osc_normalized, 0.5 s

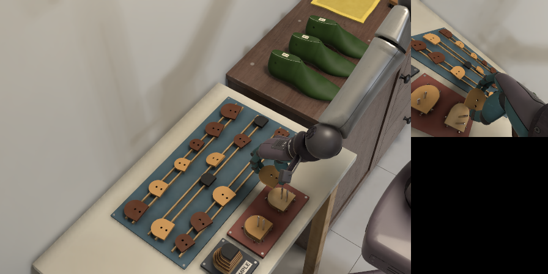R 428 51 89, 2 0 -100, 100 -1 2, 51, tips 15 14 124, 24 79 125, 6 80 125, -10 42 57, -22 42 51. Base. Camera 29 710 1211, 42 -46 -78, -79 -61 -6

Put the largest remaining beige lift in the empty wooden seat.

[-0.159, 0.021, -0.003, 0.000, 0.002, 0.013, 0.26, 0.000, 0.000, 0.000, 0.000, 0.000, 0.000, 0.000, 0.000, 0.000, 0.000, 0.000, 0.000, 0.000, 0.000, 0.000, 0.000, 0.000, 0.000]
